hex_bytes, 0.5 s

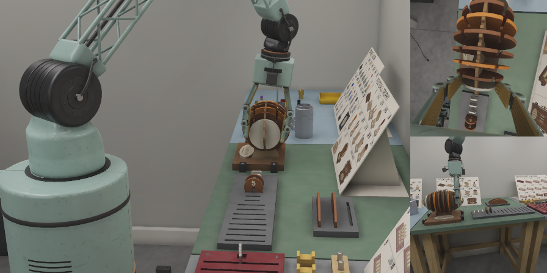R 170 591 1937, -13 99 2, 98 13 -15, 101. Base. Camera 700, -1 29 96, 100 3 0

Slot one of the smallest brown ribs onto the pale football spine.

80880578B8008008005D8800800800
